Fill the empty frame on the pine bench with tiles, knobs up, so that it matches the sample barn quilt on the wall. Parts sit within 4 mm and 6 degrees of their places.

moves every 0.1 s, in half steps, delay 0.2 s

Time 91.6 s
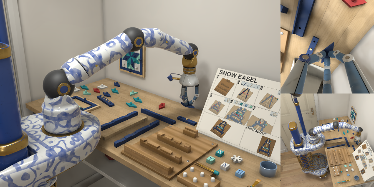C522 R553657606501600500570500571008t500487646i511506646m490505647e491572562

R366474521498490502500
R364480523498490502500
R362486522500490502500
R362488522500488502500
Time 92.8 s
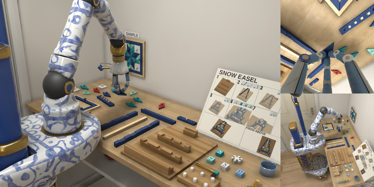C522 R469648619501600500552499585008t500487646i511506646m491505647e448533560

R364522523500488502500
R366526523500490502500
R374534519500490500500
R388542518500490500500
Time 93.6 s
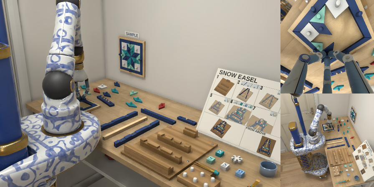C522 R420661626502600499540500592008t500487646i511506646m491505647e429537572

R500514500
hold
hold
hold
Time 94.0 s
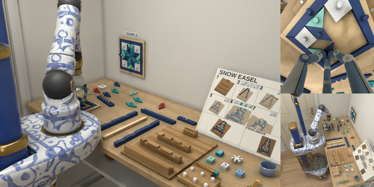C522 R419667626501600500540500592008t500487646i511506646m491505647e428541576

R502500498i493495496
R500502496
R500506496
R500508498
R500510498
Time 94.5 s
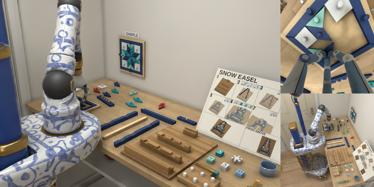C522 R419667626501600500540500592008t500487646i511505646m491505646e428541576

R500510500
R500510500
R502508500
hold
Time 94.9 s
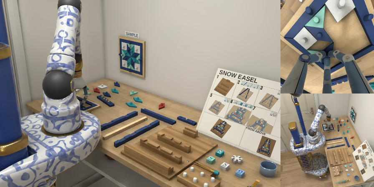C522 R419669626501600500540500592008t500487646i511505646m491505646e428542577

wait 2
Rt500505498i494497497m506496497
R500502500t500502499i498499499m502499499
Rt500499500i501500500m499500500
R500502500500500498500i501501500m499501500
Rt500498500i502501500m498501500
R500498500t500497500i502501500m498501500
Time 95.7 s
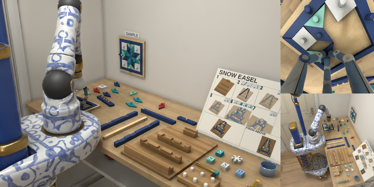C522 R419670626501600500540500592010t500486646i512505646m490506646e428542578

R500488500t500494500i505503500m494503500
R502472500t500490500i508506500m490506500
R518452505500496500500t500493500m492505500
R541438513500492500500
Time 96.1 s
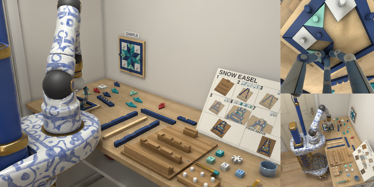C522 R419669626502600500540499592015t500483646i514507646m487507646e428542577

R576442525500488500500
R604454535500484500500
R621470543500482500500
R625480543500480500500
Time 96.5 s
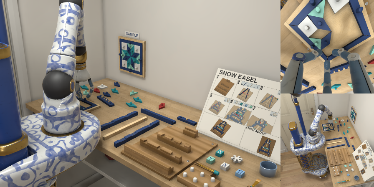C522 R430657630502600501533499594032t500476646i521512646m480512646e436537571

R627490543500480500500
R629496543500480500500
R629502543500480500500
R625506543500482498500
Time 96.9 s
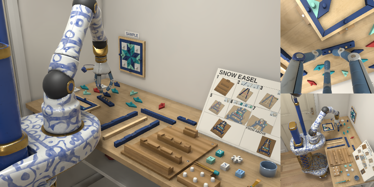C522 R456653639501600500519500598032t500476646i521512646m479512646e449544574

R620514538500482498500
R610522536502484498500
R590528530502486498500
R567530523502490498500
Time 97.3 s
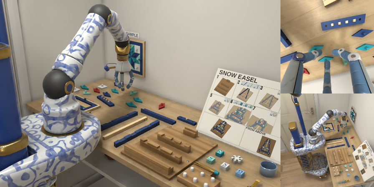C522 R478655647500600500507500600032t500476646i521512646m479512646e459553578

R537528515500494498500
R518522507
R504512502
hold
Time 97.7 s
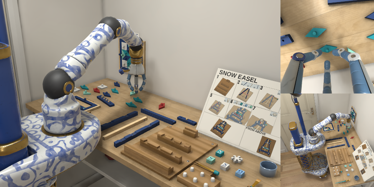C522 R493660652500600500500500600032t500476646i521512646m479512646e467565582

hold
hold
R500516502t500504500i496498500m504498500
R502532502
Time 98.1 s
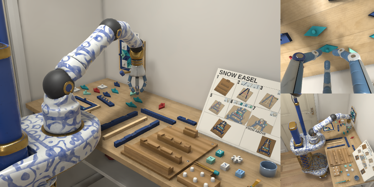C522 R494662652501600500499500600032t500476646i521512646m479512646e467566583

R502540500t500504500i496498500m504498500
R500538500502500502500t500504500i496498500m504498500
R498528500i496498500m504498500
R500516500t500504500i496498500m504497500
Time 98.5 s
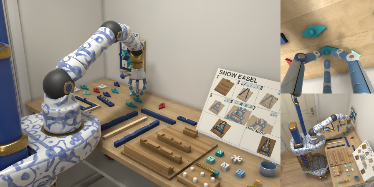C522 R494668653500600500499500600023t500480646i517510646m483510646e468570585

R500506500t500504500i496498500m504497500
Rt500504500i496498500m504497500
Rt500504500i496497500m505498500
Rt500502500i496497500m505498500
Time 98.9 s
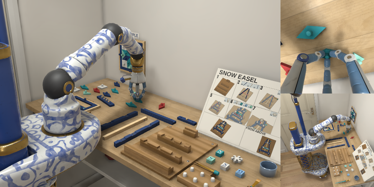C522 R494672653500600501499499600013t500485646i513508647m488507647e468571585

Rt500501500i499499499m502499499
Rt500504498i495497497m505497497
Rt500507496i491495494m509495494
hold
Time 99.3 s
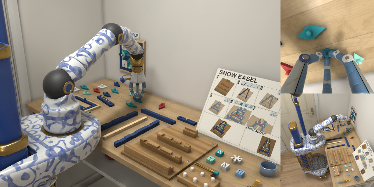C522 R494671653500600501499499600010t500486647i511506647m489506647e468571585

Rt500506497i492496496
hold
hold
R500484500m507495496
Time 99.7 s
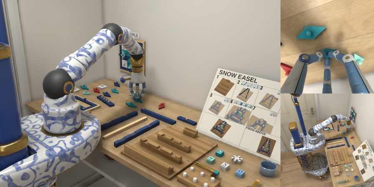C522 R494672653500600501499499600008t500487646i510506646m490506646e468571585

R500468500
R494446498
R482432493
R449430480500506500500
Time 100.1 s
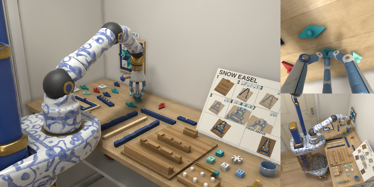C522 R494667653500600501499499600008t500487646i510506646m490506646e467568583

R414442466500510500500
R387458456498512500500
R375472451498514500500
R371482449498514502500
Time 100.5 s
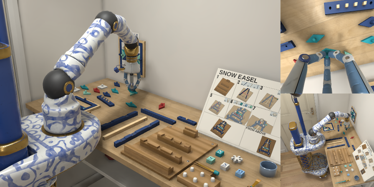C522 R481654648500600501504498600008t500487646i510506646m490506646e459551577

R369490449498514502500
R367498449498514502500
R367504449498514502500
R369510449498514502500
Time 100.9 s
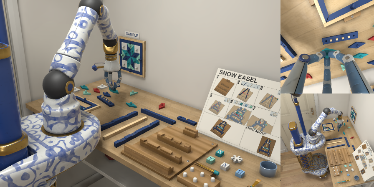C522 R458651638501600501513499599008t500487646i510506646m490506646e448541572

R371518451500514502500
R379528453500514502500
R391538456498512502500
R420548468498508502500
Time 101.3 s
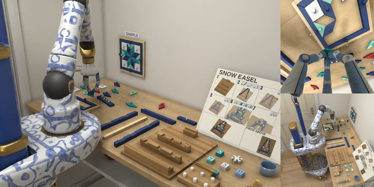C522 R431653627501600501523499597008t500487646i510506646m490506646e435535568

R451552481
R479544490500502500500
R492530495
R500516500
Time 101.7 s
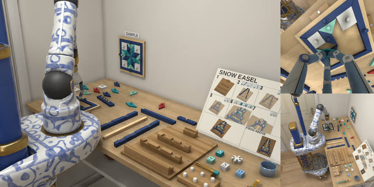C522 R414663620501600500529500596008t500487646i510506646m490506646e427536571

hold
hold
hold
hold
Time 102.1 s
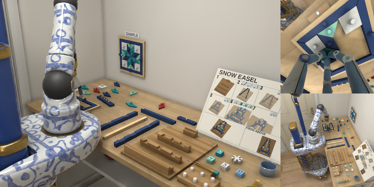C522 R413667620501600500530499595008t500487646i510506646m490506646e425538573

R498500500
R498504502500502502500
R498508502
R500510500
R500510498
R500510498i493495496m507494496
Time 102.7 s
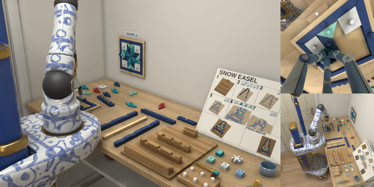C522 R413668620500600500531500595008t500487646i510506646m490506646e426539574

R500508500
hold
R500502500
hold
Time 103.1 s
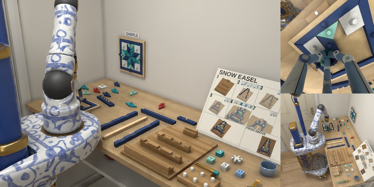C522 R413670620500600500531500595008t500487646i510506646m490505646e425540575

R500500500500498500500
hold
hold
Rt500503499i496498498m504497498
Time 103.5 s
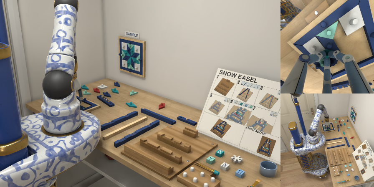C522 R413670620500600500530500595008t500487646i510505646m490505646e425540576

R500502500t500501500i499500500m501500500
Rt500499500i501500500m499500500
Rt500498500i501501500m498501500
Rt500498500i502501500m498501500
R500498498t500497500i503501500m497502500
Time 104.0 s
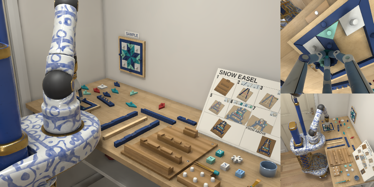C522 R413670620500600500530500595011t500485646i511506646m489506646e425540576

R500486498t500491500i509505500m490506500
R504470500500502500500t500490500i509505500m490506500e509484481
R524450506500514500500t500494500i506504500m493504500e518476469
R549438511500530500500m498502500e523472461
R579444518500550500500e526478468
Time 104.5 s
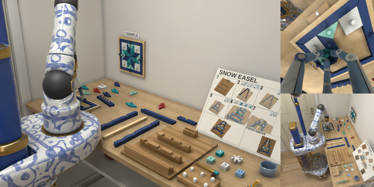C522 R413667620500600500530500595027t500477646i518510646m482510646e426538574

R603458521500564500500
R614474526500570500500
R617484524500572500500
R617492524500572500500
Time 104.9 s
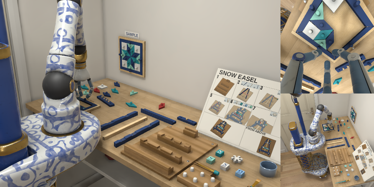C522 R431655624500600500564500577032t500475646i521512646m479512646e433534567

R619496524500572500500
R619502524500572500500
R617506524500572500500
R611512524502568498500
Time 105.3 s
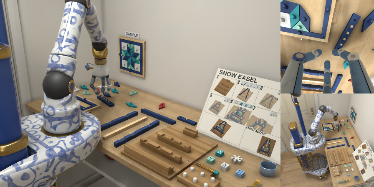C522 R455654630500600500594500534032t500475646i521512646m479512646e441538571

R603518521502564498500
R587524518502554498500
R569528515500542498500
R541528509500526498500
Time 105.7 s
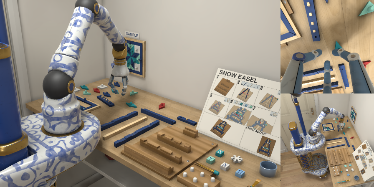C522 R478657635500600500599500486032t500475646i521512646m479512646e448547578

R520524505502512500500
R506514500502504500500
R502504500
hold
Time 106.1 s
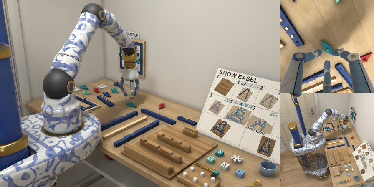C522 R485662636500600500595500470032t500475646i521512646m479512646e451551581

hold
R498514500t500504500i496498500m504498500
R498530500
R498538500500500498500t500504500i496498500m504498500
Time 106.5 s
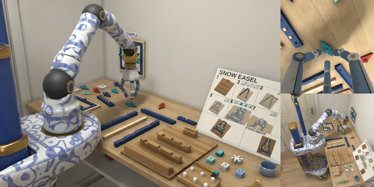C522 R485663636500600500595500470030t500476646i520511646m480512646e451552581

R500536498t500504500i496498500m504497500
R500526498t500504500i496498500m504497500
R500516500t500504500i496498500m504497500
R500506500t500504500i496498500m504498500
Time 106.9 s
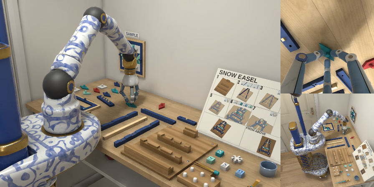C522 R485671636501600500595499470019t500482646i515509647m485509646e452555584

Rt500504500i496498500m504498500
Rt500504500i496497500m504498500
Rt500504500i500499500m502499500
Rt500501500i498499499
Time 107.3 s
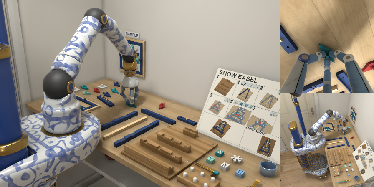C522 R485671636501600500595499470010t500487646i512507647m489506647e452556584

Rt500503498i493497497m506497497
Rt500506496i489494494m509495494
Rt500506497i490495495m509495495
Ri491495495
hold
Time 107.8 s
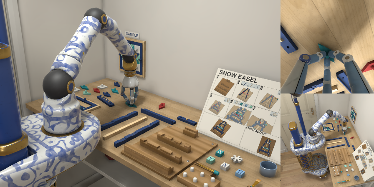C522 R485671636501600500595499470008t500488646i510506647m490506646e452556584

hold
R500486500
R498468500
R494444498500498500500
